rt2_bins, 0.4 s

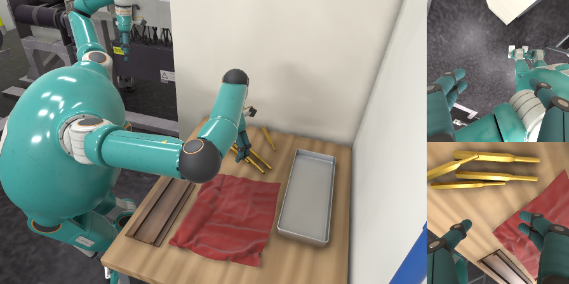R 476 -206 959, 0 -1 -100, 36 -93 0, 79, tips 0 -53 146, 12 43 147, -12 43 147. L 197 327 1101, -10 -1 -99, -1 -100 1, 106, tips 0 62 145, 12 -61 146, -12 -61 146. Base. Camera 209 -950 1583, 21 77 -60, 97 -26 1

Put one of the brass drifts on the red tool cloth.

0 142 170 127 129 129 56 156 128 136 128 128 117 128 128 117 128 128 128 128 128 128 128 39 128 128 128 128 128 128 128 128 128 128 128 128
